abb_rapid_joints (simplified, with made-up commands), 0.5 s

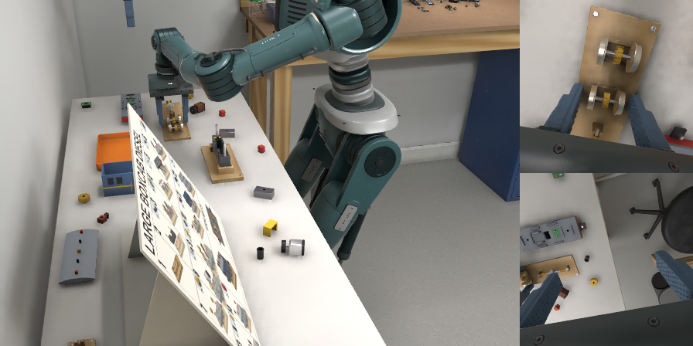R joints 102 58 -94 87 96 -97 29, 498 -353 1080, 0 0 -100, 0 -100 0, 110. L joints 66 -2 -84 77 -115 91 -12, 416 -88 875, 0 0 -100, 100 1 0, 53. Torso joints 436. Base. Camera 506 1295 1485, -20 -85 -49, -97 23 0
T_ROB_R: MoveAbsJ [102.4,57.8,-93.7,86.7,96.2,-97.2,29.1], v10, fine, tool0;
T_ROB_R: g_MoveTo 110.0;
T_ROB_L: MoveAbsJ [65.9,-1.6,-83.9,77.2,-114.7,91.1,-12.1], v10, fine, tool0;
T_ROB_L: g_MoveTo 53.0;
Set_torso [435.6];
Set_base [0.0,0.0,0.0];

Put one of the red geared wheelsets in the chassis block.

T_ROB_L: MoveAbsJ [66.0,-1.5,-83.9,77.4,-114.6,91.1,-12.0], v10, fine, tool0;
T_ROB_L: g_MoveTo 11.4;
